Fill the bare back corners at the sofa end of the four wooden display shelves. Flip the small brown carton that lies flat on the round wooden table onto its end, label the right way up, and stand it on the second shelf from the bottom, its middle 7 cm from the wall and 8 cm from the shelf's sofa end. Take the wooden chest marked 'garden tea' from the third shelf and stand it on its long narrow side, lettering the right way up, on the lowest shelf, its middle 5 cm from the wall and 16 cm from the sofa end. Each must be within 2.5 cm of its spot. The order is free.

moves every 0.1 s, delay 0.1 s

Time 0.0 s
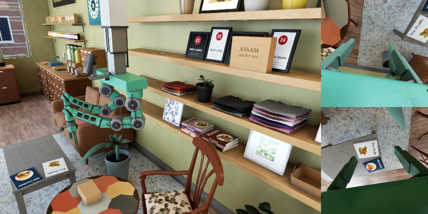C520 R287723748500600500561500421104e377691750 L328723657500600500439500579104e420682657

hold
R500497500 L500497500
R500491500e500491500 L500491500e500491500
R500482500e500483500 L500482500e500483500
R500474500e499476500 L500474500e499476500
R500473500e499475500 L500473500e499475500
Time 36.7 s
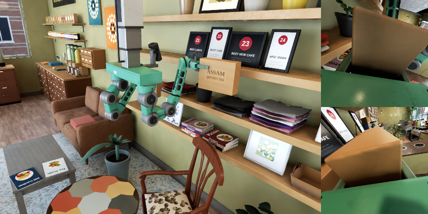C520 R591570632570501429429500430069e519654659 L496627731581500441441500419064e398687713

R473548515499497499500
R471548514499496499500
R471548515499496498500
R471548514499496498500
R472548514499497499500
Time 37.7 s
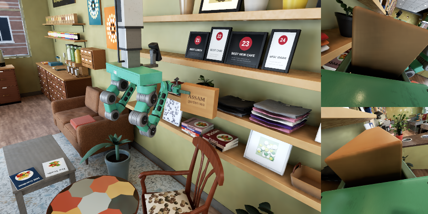C520 R563618647578501438438500422069e481687635 L496627731581500441441500419064e398687713

R482531510
R487521507499498499500
R491514505
R495507502
hold
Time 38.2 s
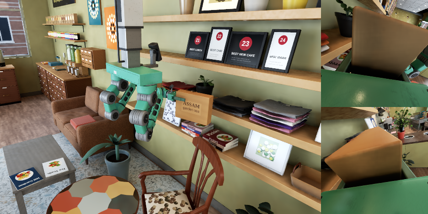C520 R556631650580502441441500419069e474689621 L496627731581500441441500419064e398686713

R500498501499500498500
hold
R500498500498500497500
hold
hold
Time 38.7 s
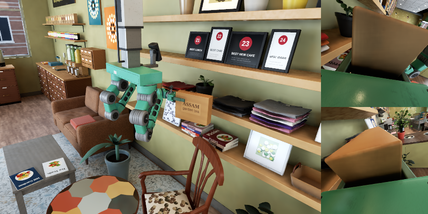C520 R556631651580500441441500420069e474689620 L496627731581500441441500419064e398686712

hold
B500501500
B499504499
B499509499
B498514499
B497518499
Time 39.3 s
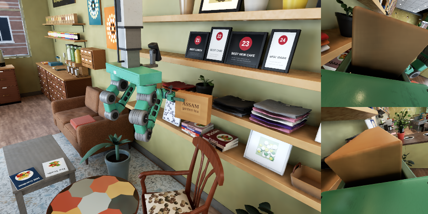C520 R554631651580500440440500420069e472689621 L495627732581500441441500419064e396686714

B497522499
B497527498
B496531498
B495536497
B494540497
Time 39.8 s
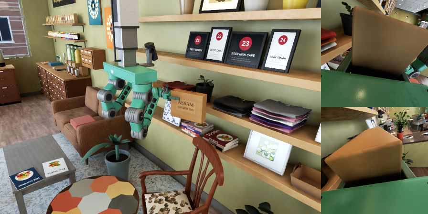C520 R546631661580500440440500420069e463689631 L487627742580500440440500420064e388686724

B494544497
B494547497
B493550497
B493554496
B492558496
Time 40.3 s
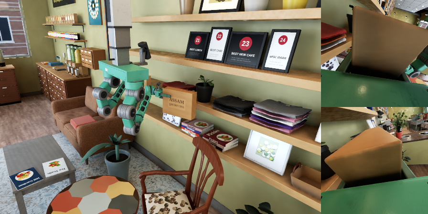C520 R530631678579500439439500421069e447689649 L472627760580500439439500420064e373686743

B492561496
B492563496
B491564495
B491567495
B491570495
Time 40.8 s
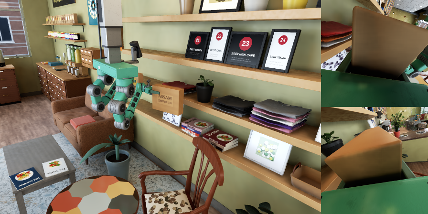C520 R508631702578500438438500422069e424689674 L451627784579500438438500421064e352686769

B491571495
B490573495
B490574495
B490574495
B490576495
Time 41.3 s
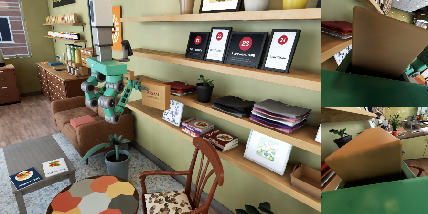C520 R482631730577500436436500423069e399689703 L427627813577500437437500423064e328686800

B490576495
B490576495
B490575495
B490574495
B490573495
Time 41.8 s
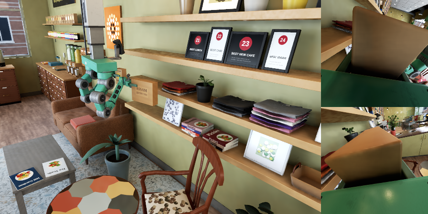C520 R456631760576500435435500424069e372689735 L403627845576500435435500424064e303686834

B490573495
B490571495
B491569495
B491566495
B492565495
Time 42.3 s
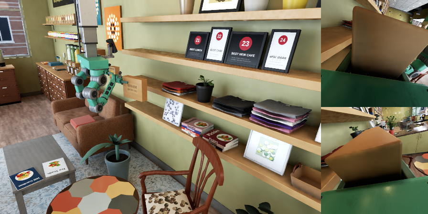C520 R431631790575500433433500425069e347689766 L380627875575500434434500425064e280686866

B492563496
B492560496
B492557496
B493554496
B493550497
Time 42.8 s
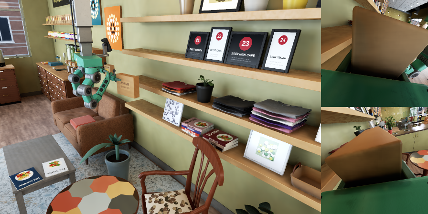C520 R411631815574500432432500426069e326689793 L361627902574500433433500426064e261686894

B494546497
B494543497
B495539497
B495534497
B496530498
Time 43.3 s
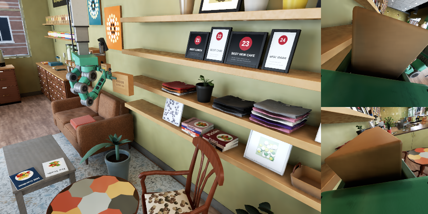C520 R397631834573500431431500427069e311689813 L347627921573500432432500427064e247686914

B496526498
B497522499
B498518499
B498513499
B499508499
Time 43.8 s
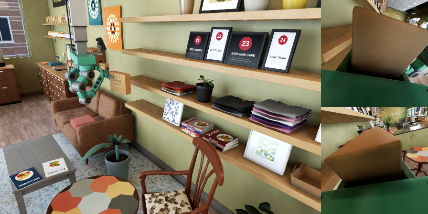C520 R389631845572500431431500428069e303689824 L340627932573500431431500427064e240686926

hold
B502505499
B505512497
B509523495
B513533492
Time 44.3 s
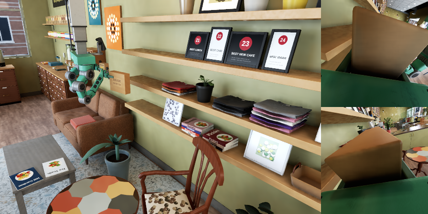C520 R387631847572500431431500428069e302689828 L339627935572500431431500428064e239686930

B517542490
B520549488
B523554487
B525559486
B526561485
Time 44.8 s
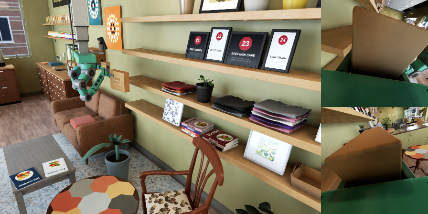C520 R384631868569500428428500431069e298689852 L339627958570500428428500430064e239686957

B526563484
B526563484
B525560486
B524557486
B522551487
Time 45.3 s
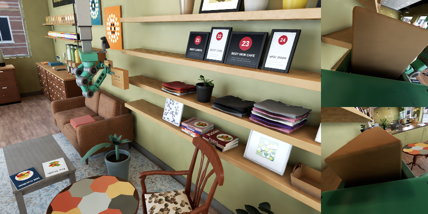C520 R380631899565500424424500435069e293689888 L340627991565500424424500435064e240686995

B519545489
B516537491
B512528493
B508519495
B504510498
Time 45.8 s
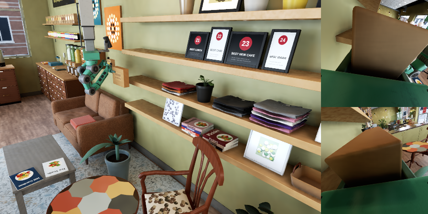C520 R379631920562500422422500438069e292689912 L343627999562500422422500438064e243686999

hold
hold
hold
hold
R501510500 L509499496
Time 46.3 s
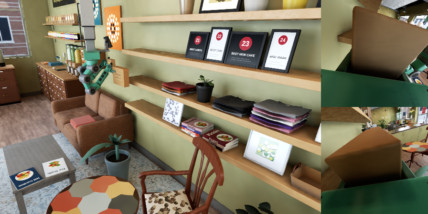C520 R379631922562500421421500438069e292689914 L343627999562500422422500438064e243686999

R502523500 L518499490
R503538500 L528498485
R503546500e484505483 L533498482e510502514
R503554500e484504483 L538499480e523504522
R503555499 L540499479500499500500
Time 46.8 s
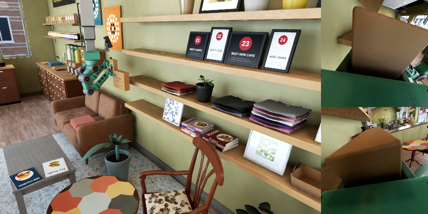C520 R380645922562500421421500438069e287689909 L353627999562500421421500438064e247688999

R504556499 L543497478
R504555499 L543497477
R504555500 L542499478
R506554501 L542498478
R510548504 L543498478500499500500
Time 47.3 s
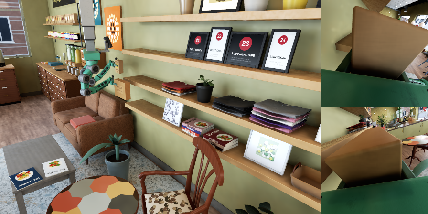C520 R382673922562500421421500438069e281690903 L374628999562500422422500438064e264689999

R515542508 L543498477
R521535512 L543498477
R526528516499499499500 L543497478
R532520520 L544497478500499499500
R537512524 L543498478
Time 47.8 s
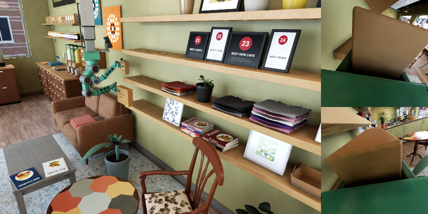C520 R389695927562500422422500438069e285695909 L395628989563501422422500437064e282687999

R543506528499499500500 L543498477
R547501531499498500500 L543497477499499500500
R549498533 L544496478
R549497533498498499500 L543497478
R549497534 L542497478
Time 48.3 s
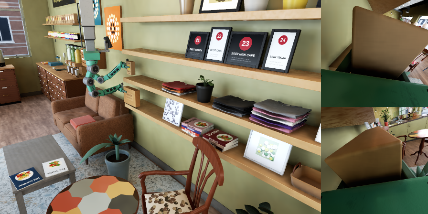C520 R410699941563500423423500437069e300700925 L416629977564500423423500436064e298682999

R548496534 L541496478
R547496535 L539496480
R546496534 L535496484500499499500
R542496531 L529498490
R536497527 L523500495
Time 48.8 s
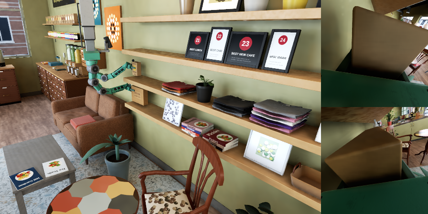C520 R433699958564500423423500436069e321697944 L435629967564500423423500436064e313674999

R529500522 L519501500
R523503517 L515502504
R516505512 L511503505
R510506508 L507505504
R505508504 L504505502
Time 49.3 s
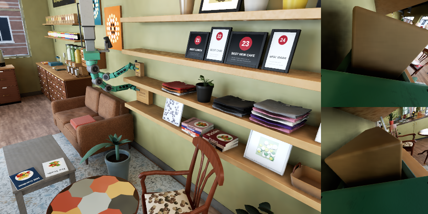C520 R446701968564500423423500436069e334690955 L444631967564500423423500436064e319671999

R503508501 L502505501
R502504500 L501503501
hold
hold
L500502500
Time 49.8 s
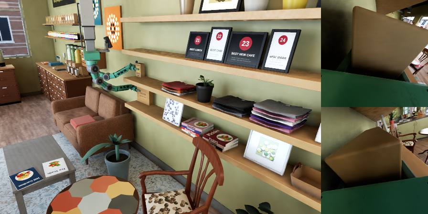C520 R447704969564500423423500436069e336689956 L445633968564500423423500436064e319671999

hold
R500499500 L500499500500500500500
hold
hold
hold
R500500500500500500511 L500500500500500500515
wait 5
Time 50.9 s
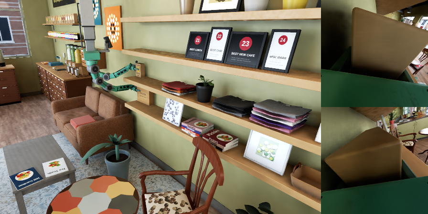C520 R447704969564500423423500436074e336689956 L445633968564500423423500436079e319671999

hold
hold
R498500503 L498501503
R491501510 L491502511
R482502520 L483503521
R473502531 L474502531
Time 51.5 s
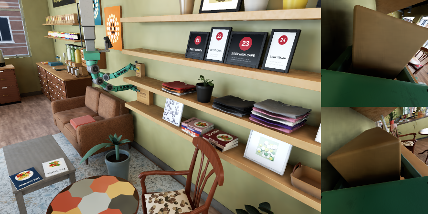C520 R446704970564500423423500436081e336689957 L444634969564500423423500436079e318672999

R468501537 L468501536
R465500539 L465500539
R462500533 L462500533
R458500520 L459500520
R458500507 L458500507
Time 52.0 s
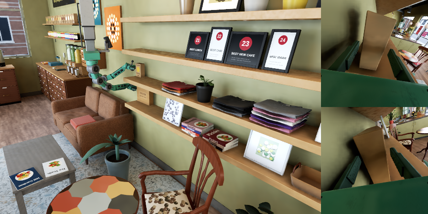C520 R430704987565500424424500435081e331688963 L428634986565500424424500435079e305680999

R462501499500500500500 L461500500
R469500498 L468500498
R477499498 L477499498
R485499499 L485499498
L493499499
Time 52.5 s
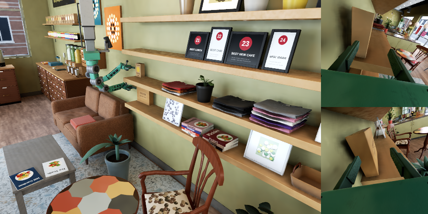C520 R413704988565500424424500435081e322693957 L411634988565500424424500435079e291686999

R499500500
L500500500
hold
hold
hold
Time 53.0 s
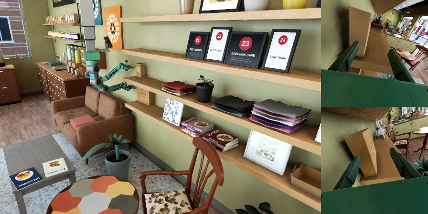C520 R411704988565500424424500435081e321693957 L409634987564500423423500436079e290686999

hold
hold
hold
hold
hold
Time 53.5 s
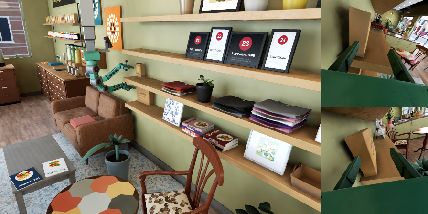C520 R411704988565500424424500435081e321693957 L409634987564500423423500436079e290686999

hold
hold
hold
hold
hold
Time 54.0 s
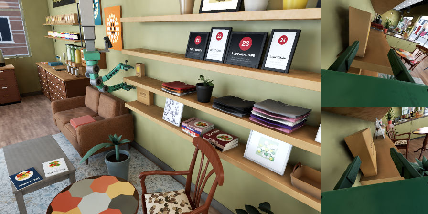C520 R411704988565500424424500435081e321693957 L409634987564500423423500436079e290686999

done
